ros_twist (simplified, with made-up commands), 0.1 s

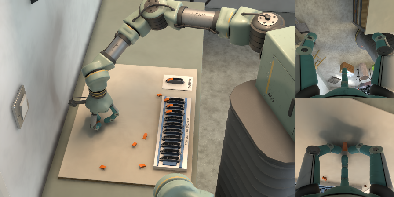R 539 -387 838, 0 0 -100, -64 -77 0, 19, tips 0 -18 133, 15 9 133, -15 8 132. L 522 292 1106, 0 0 -100, 0 -100 0, 142, tips 0 82 147, 71 -41 147, -71 -41 147. Base. Camera 722 750 2113, -21 -67 -71, -95 31 -1

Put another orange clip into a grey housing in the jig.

right_twist: {linear: {x: 0.000, y: 0.000, z: 0.000}, angular: {x: 0.00, y: 0.00, z: 0.00}}
right_gripper: {position: 0.018}
right_thumb: {thumb_x: 0.000, thumb_y: 0.014, thumb_z: 0.000}
right_index: {index_x: -0.013, index_y: -0.021, index_z: 0.000}
right_middle: {middle_x: 0.016, middle_y: -0.010, middle_z: 0.004}
left_twist: {linear: {x: 0.000, y: 0.000, z: 0.000}, angular: {x: 0.00, y: 0.00, z: 0.00}}
left_gripper: {position: 0.142}
left_thumb: {thumb_x: 0.000, thumb_y: 0.000, thumb_z: 0.000}
left_index: {index_x: 0.000, index_y: 0.000, index_z: 0.000}
left_middle: {middle_x: 0.000, middle_y: 0.000, middle_z: 0.000}
cmd_vel: {linear: {x: 0.000, y: 0.000}, angular: {z: 0.00}}
